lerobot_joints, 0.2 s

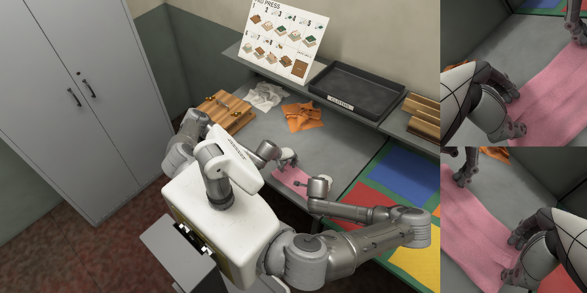R joints 64 36 -105 111 14 -67 107, 548 -26 812, 0 0 -100, 98 21 0, 43, tips 14 21 134, 26 81 136, 7 80 135, -11 44 71. L joints 45 52 -84 114 11 -58 84, 567 163 811, 0 0 -100, -98 21 0, 44, tips 14 -20 134, 26 -80 136, 7 -81 135, -11 -44 71. Torso joints 787. Base. Camera -159 -349 2050, 37 53 -76, 71 -69 -14
{"right_j1.pos": 64.1, "right_j2.pos": 35.9, "right_j3.pos": -105.3, "right_j4.pos": 111.2, "right_j5.pos": 13.8, "right_j6.pos": -66.9, "right_j7.pos": 106.7, "right_grip.pos": 42, "right_thumb_x.pos": 13.7, "right_thumb_y.pos": 20.6, "right_thumb_z.pos": 133.7, "right_index_x.pos": 26.0, "right_index_y.pos": 80.6, "right_index_z.pos": 135.5, "right_middle_x.pos": 6.7, "right_middle_y.pos": 79.8, "right_middle_z.pos": 134.7, "right_ring_x.pos": -10.6, "right_ring_y.pos": 43.8, "right_ring_z.pos": 71.0, "left_j1.pos": 44.5, "left_j2.pos": 52.4, "left_j3.pos": -84.3, "left_j4.pos": 113.7, "left_j5.pos": 11.5, "left_j6.pos": -58.4, "left_j7.pos": 83.8, "left_grip.pos": 42, "left_thumb_x.pos": 13.6, "left_thumb_y.pos": -20.4, "left_thumb_z.pos": 134.3, "left_index_x.pos": 26.3, "left_index_y.pos": -80.2, "left_index_z.pos": 135.8, "left_middle_x.pos": 7.0, "left_middle_y.pos": -80.6, "left_middle_z.pos": 135.5, "left_ring_x.pos": -10.5, "left_ring_y.pos": -43.7, "left_ring_z.pos": 70.8, "t1.pos": 787.2, "forward.pos": 0.0, "left.pos": 0.0, "turn_left.pos": 0.0}

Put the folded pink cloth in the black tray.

{"right_j1.pos": 64.2, "right_j2.pos": 35.9, "right_j3.pos": -105.3, "right_j4.pos": 111.3, "right_j5.pos": 13.8, "right_j6.pos": -67.0, "right_j7.pos": 106.7, "right_grip.pos": 42, "right_thumb_x.pos": 13.5, "right_thumb_y.pos": 20.7, "right_thumb_z.pos": 134.1, "right_index_x.pos": 25.8, "right_index_y.pos": 80.3, "right_index_z.pos": 135.5, "right_middle_x.pos": 6.6, "right_middle_y.pos": 80.8, "right_middle_z.pos": 134.5, "right_ring_x.pos": -10.6, "right_ring_y.pos": 43.9, "right_ring_z.pos": 71.5, "left_j1.pos": 44.6, "left_j2.pos": 52.5, "left_j3.pos": -84.3, "left_j4.pos": 113.8, "left_j5.pos": 11.5, "left_j6.pos": -58.5, "left_j7.pos": 83.8, "left_grip.pos": 43, "left_thumb_x.pos": 13.2, "left_thumb_y.pos": -20.0, "left_thumb_z.pos": 133.6, "left_index_x.pos": 25.8, "left_index_y.pos": -80.3, "left_index_z.pos": 135.6, "left_middle_x.pos": 7.1, "left_middle_y.pos": -80.8, "left_middle_z.pos": 135.4, "left_ring_x.pos": -10.6, "left_ring_y.pos": -43.7, "left_ring_z.pos": 71.0, "t1.pos": 787.2, "forward.pos": 0.0, "left.pos": 0.1, "turn_left.pos": 0.0}
